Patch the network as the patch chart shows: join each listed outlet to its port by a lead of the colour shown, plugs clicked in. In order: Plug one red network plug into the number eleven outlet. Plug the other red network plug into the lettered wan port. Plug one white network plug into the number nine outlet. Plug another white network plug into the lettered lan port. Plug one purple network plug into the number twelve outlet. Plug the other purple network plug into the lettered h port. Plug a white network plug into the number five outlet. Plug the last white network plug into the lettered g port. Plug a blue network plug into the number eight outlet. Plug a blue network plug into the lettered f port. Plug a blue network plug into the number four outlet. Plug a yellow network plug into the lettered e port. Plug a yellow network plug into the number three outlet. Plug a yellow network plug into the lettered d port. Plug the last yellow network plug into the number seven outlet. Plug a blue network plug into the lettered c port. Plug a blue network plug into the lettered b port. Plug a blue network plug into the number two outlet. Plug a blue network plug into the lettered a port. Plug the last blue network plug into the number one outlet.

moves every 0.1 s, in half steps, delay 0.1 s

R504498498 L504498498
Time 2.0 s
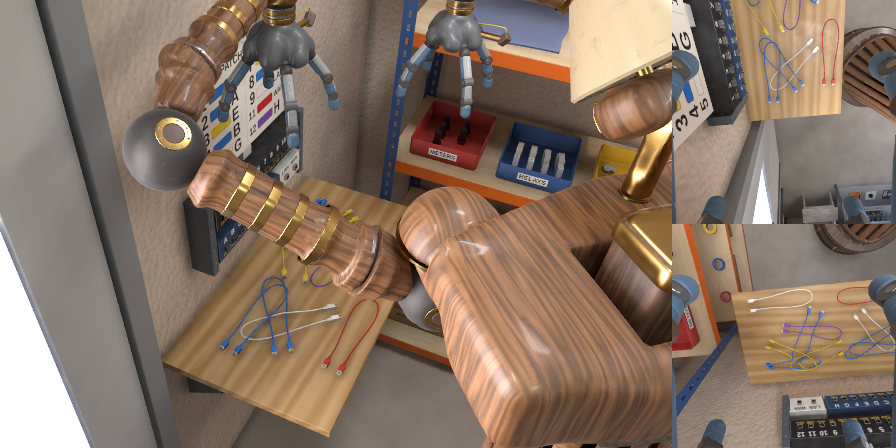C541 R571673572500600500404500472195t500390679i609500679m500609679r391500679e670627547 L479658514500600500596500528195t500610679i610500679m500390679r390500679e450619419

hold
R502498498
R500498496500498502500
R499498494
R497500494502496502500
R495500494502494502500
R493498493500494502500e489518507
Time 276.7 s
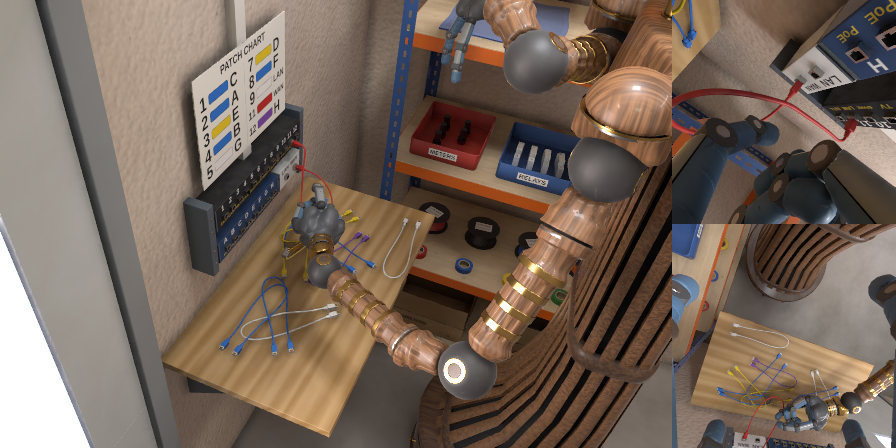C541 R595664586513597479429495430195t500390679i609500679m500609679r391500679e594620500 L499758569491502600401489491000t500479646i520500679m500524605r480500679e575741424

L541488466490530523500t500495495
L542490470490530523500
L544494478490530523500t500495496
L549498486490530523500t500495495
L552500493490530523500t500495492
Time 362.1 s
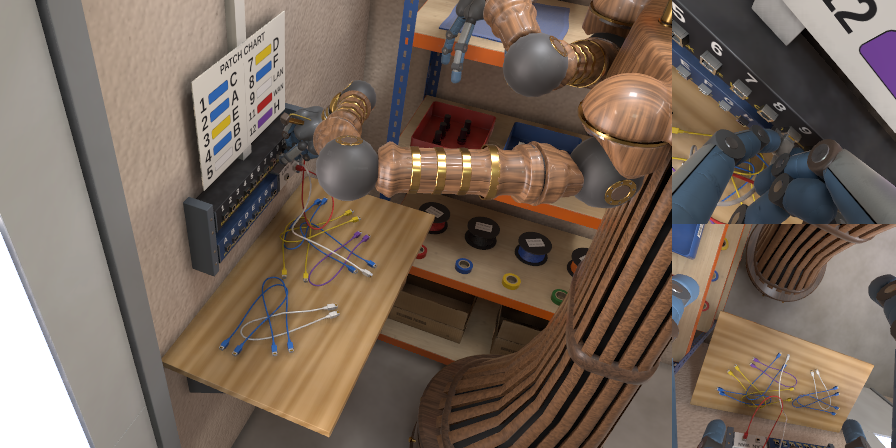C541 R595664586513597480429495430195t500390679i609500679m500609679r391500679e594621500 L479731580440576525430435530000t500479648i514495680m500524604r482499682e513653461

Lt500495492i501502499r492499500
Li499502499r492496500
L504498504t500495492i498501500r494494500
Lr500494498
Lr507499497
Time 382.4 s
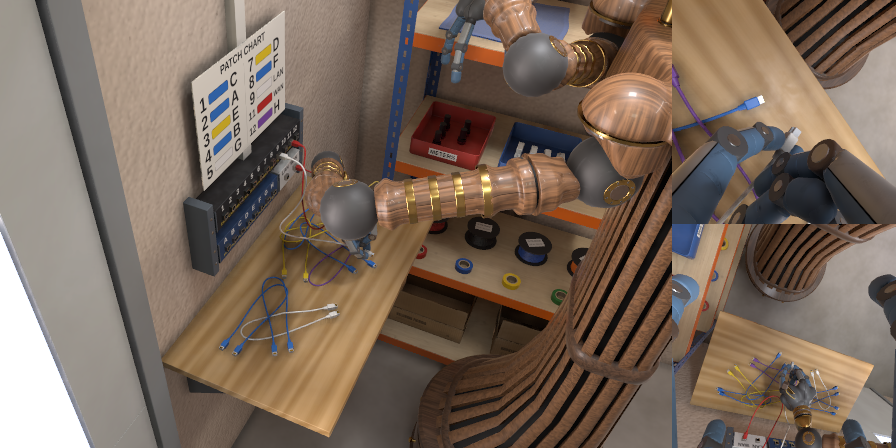C541 R595664586513597479429495430195t500390679i609500679m500609679r391500679e595621500 L533788552540592494589460477000t500479646i513500680m500525604r487500680e516677462

L488482495505464492500
L490482495503466492500
L490482495503466492500
L490482495505464490500
L490482495505464490500
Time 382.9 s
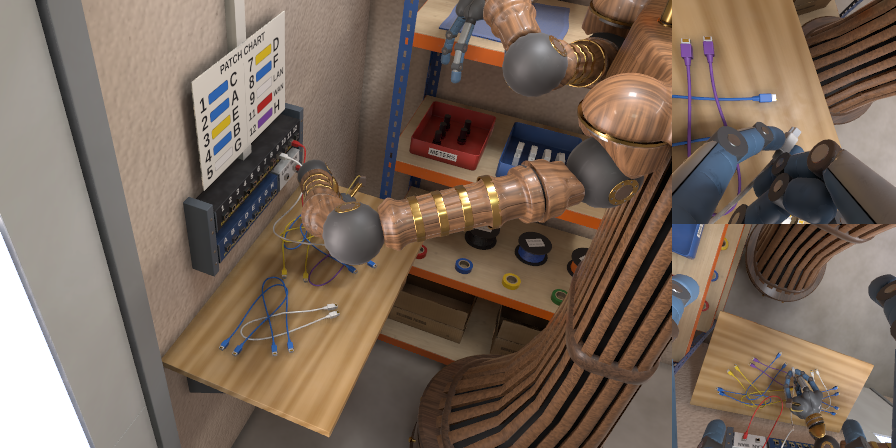C541 R595664586513597479429495430195t500390679i609500679m500609679r391500679e594621500 L529782551546588514588453509000t500479646i513500680m500524605r487500680e518679448

L490482495503466490500
L490482495503466488500
L490482495505466486500
L492482497505466486500
L492484497503468486500
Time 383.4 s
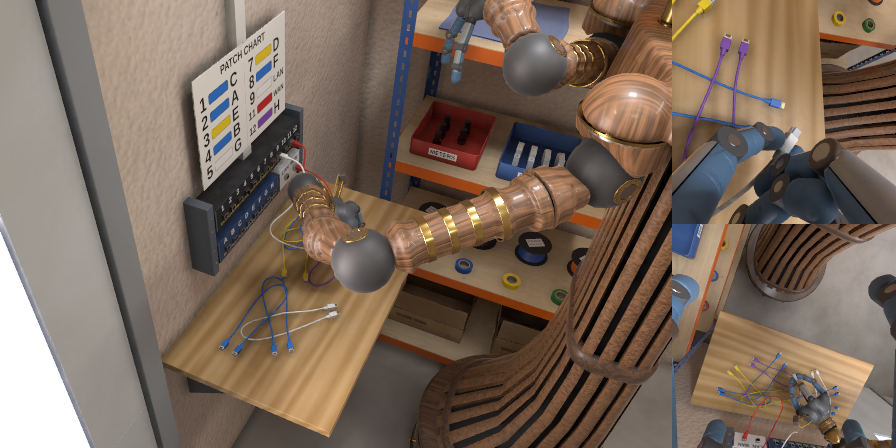C541 R595664586513597479429495430195t500390679i609500679m500609679r391500679e594621500 L526777550548581533574442535000t500479646i513500680m500525604r487500680e522682434

L492482495503468486500
L490482495505466486500
L492482497505468484500
L492484497505468484500
L492484497505468484500
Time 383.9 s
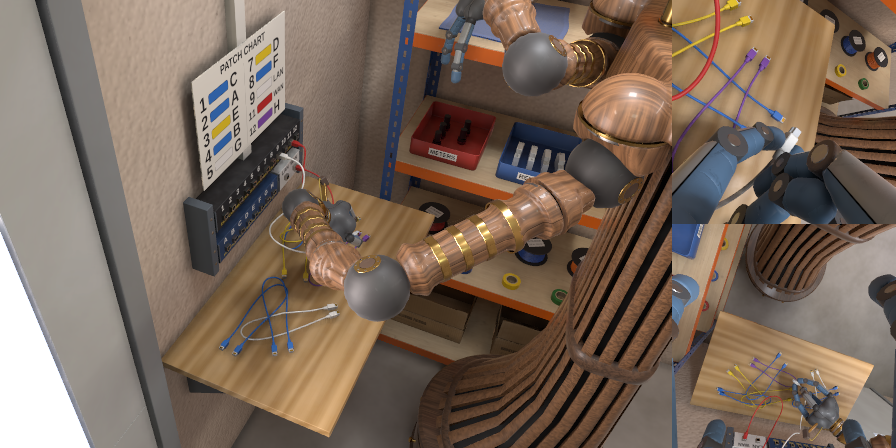C541 R595664586513597479429495430195t500390679i609500679m500609679r391500679e594621500 L523773549546574549553433551000t500479645i513500680m500524605r487500680e528686423

L492484495504468482500
L492482497504470482500
L494482497504470482500
L494484497504470480500
L492484497504470480500
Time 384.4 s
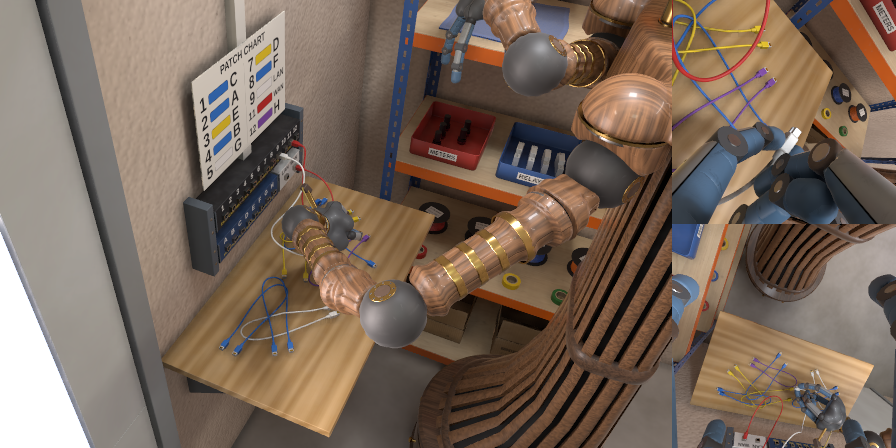C541 R595664586513597479429495430195t500390679i609500679m500609679r391500679e594621500 L519768548540564565524424560000t500479646i513500680m500525604r487500680e534690413

L492484497506470479500
L494484497506470479500
L494484497506472479500
L492484497506472479500
L494484497508472477500
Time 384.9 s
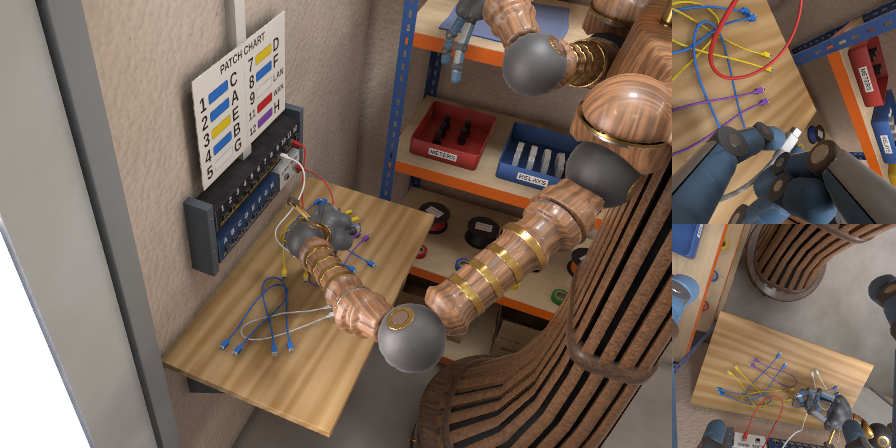C541 R595664586513597479429495430195t500390679i609500679m500609679r391500679e594621500 L516764548531554578490420559000t500479645i513500680m500524605r487500680e542694404

L496484496508472477500
L494484499508472477500
L494484499508474477500
L494484499508474477500
L492484499510474477500
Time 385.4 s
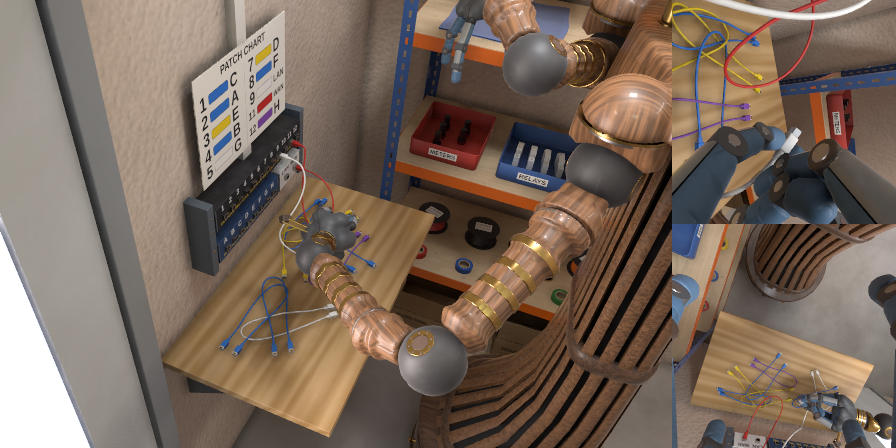C541 R595664586513597479429495430195t500390679i609500679m500609679r391500679e594621500 L513759547518541589455423545000t500479646i513500680m500525604r487500680e550699398

L494486499510474475500
L494490503510474475500
L492494505510476477500
L491498507512476477500
L491502511514476475500
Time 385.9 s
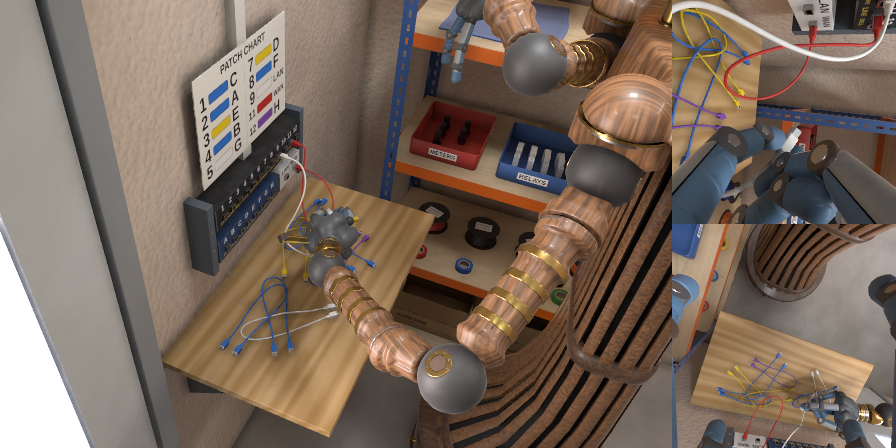C541 R595664586513597479429495430195t500390679i609500679m500609679r391500679e594621500 L510756547505531595431432526000t500479645i513500680m500524605r487500680e558705394

L491504513514476475500
L491504511512476477500
L491504513514478477500
L489504513514478475500
L489506513514478475500
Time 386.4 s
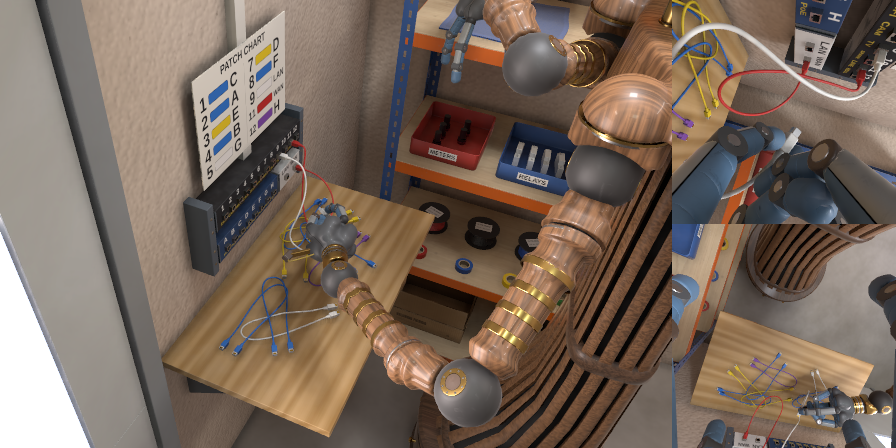C541 R595664586513597480429495430195t500390679i609500679m500609679r391500679e594621500 L505756550488518598413452498000t500479646i513500680m500525604r487500680e567717395

L491506513516478476500
L491504513516478476500
L491504513516478476500
L489504513518478476500
L489504517518480476500
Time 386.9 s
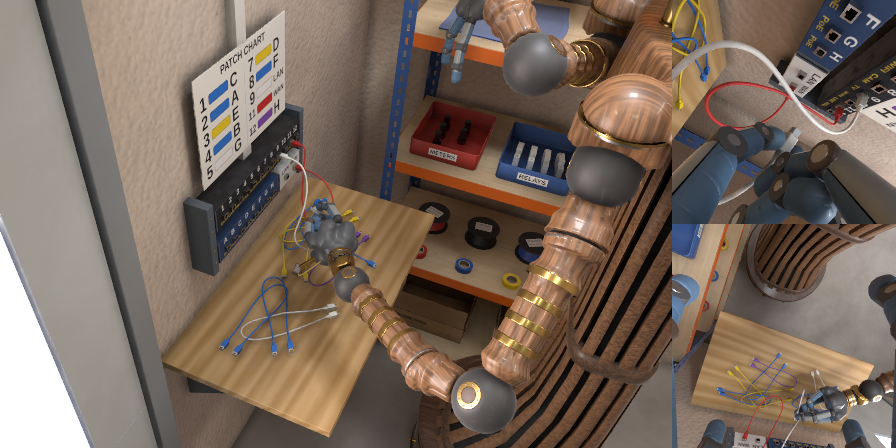C541 R595664586513597480429495430195t500390679i609500679m500609679r391500679e594621500 L501758553471509595407476474000t500479645i513500680m500524605r487500680e577730401

L486504525516482478500
L481504536513484483500
L477502552509488487500
L474500567507492491500
L472500573
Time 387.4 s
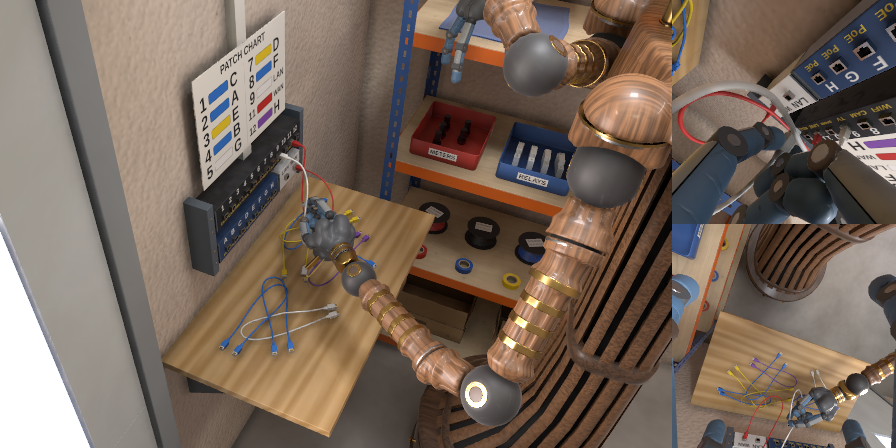C541 R595664586513597480429495430195t500390679i609500679m500609679r391500679e594621500 L495759562458502591409498458000t500479646i513500680m500525604r487500680e583742413

L475498577
L482496572
L490496563
L494496549
L499496536
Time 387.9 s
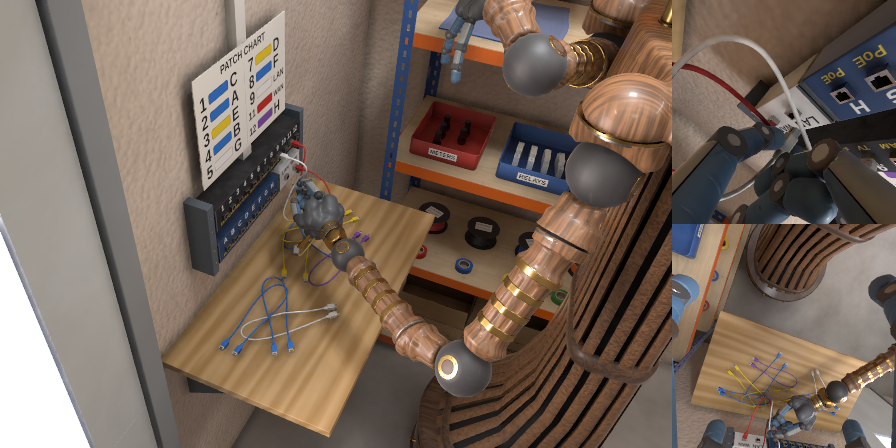C541 R594665586513597480429495430195t500390679i609500679m500609679r391500679e594621500 L489759579456501590410501456000t500479646i513500680m500525604r487500680e574746430

L502496526
L502498520500498500500
hold
hold
hold
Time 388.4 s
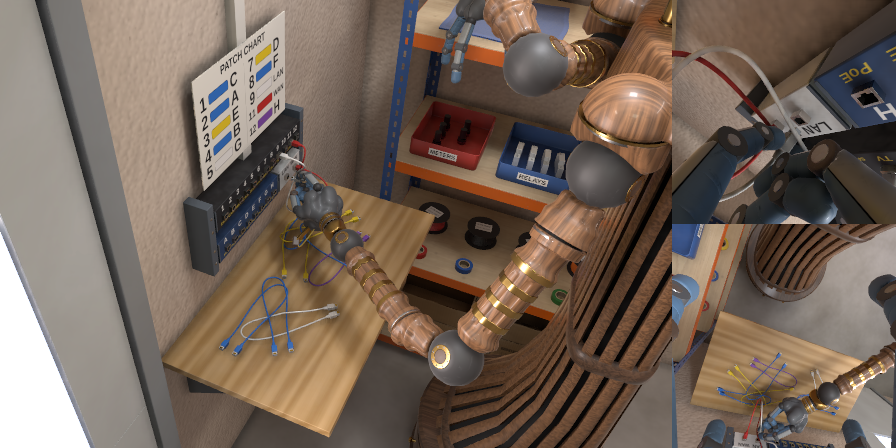C541 R595664586513597480429495430195t500390679i609500679m500609679r391500679e594621500 L488759587455501590410501455000t500479646i513500680m500524605r487500679e573747435

hold
hold
L500498504496504500500
L494498505494508501500
L492498505494508499500
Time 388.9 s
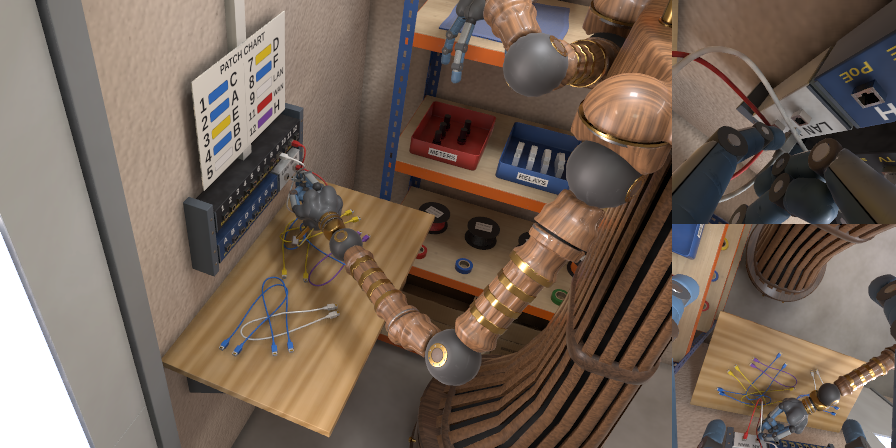C541 R595664586513597480429495430195t500390679i609500679m500609679r391500679e594621500 L487759588457503590410500457000t500479646i513500680m500525604r487500680e571746435

L494498505494508499500
L496496502
L500496502
hold
hold
